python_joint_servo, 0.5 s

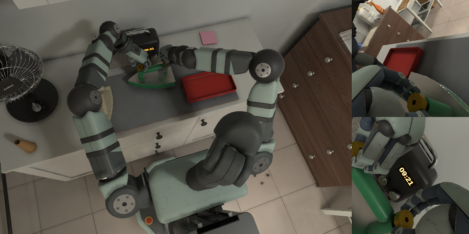R joints 140 11 45 103 41 -5 -9, 546 -62 148, -1 -2 -100, 99 16 -1, 20, tips 13 23 104, 20 57 105, 5 56 105, -8 34 54. L joints 120 10 37 60 -3 -76 -99, 549 49 148, 0 -1 -100, 45 89 -1, 20, tips 12 -23 104, 20 -56 105, 5 -56 105, -9 -34 53. Torso joints 631. Base. Camera 42 139 1016, 28 -18 -94, -30 -95 10
right.servo_j([2.449, 0.194, 0.777, 1.800, 0.720, -0.079, -0.162])
right.gripper.move(0.020)
right.move_thumb(0.013, 0.023, 0.104)
right.move_index(0.020, 0.057, 0.105)
right.move_middle(0.005, 0.056, 0.105)
right.move_ring(-0.008, 0.034, 0.054)
left.servo_j([2.098, 0.167, 0.644, 1.041, -0.048, -1.328, -1.720])
left.gripper.move(0.020)
left.move_thumb(0.012, -0.023, 0.104)
left.move_index(0.020, -0.056, 0.105)
left.move_middle(0.005, -0.056, 0.105)
left.move_ring(-0.009, -0.034, 0.053)
torso.move(0.631)
base.move(0.000, 0.000, 0.000)

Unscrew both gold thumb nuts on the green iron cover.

right.servo_j([2.317, 0.369, 0.677, 1.552, 0.206, -0.630, -1.241])
right.gripper.move(0.005)
right.move_thumb(0.013, 0.033, 0.102)
right.move_index(0.020, 0.053, 0.104)
right.move_middle(0.005, 0.051, 0.104)
right.move_ring(-0.008, 0.034, 0.050)
left.servo_j([2.318, 0.395, 0.795, 1.656, 0.383, -0.387, -1.013])
left.gripper.move(0.005)
left.move_thumb(0.014, -0.037, 0.100)
left.move_index(0.019, -0.049, 0.103)
left.move_middle(0.005, -0.049, 0.103)
left.move_ring(-0.009, -0.034, 0.050)
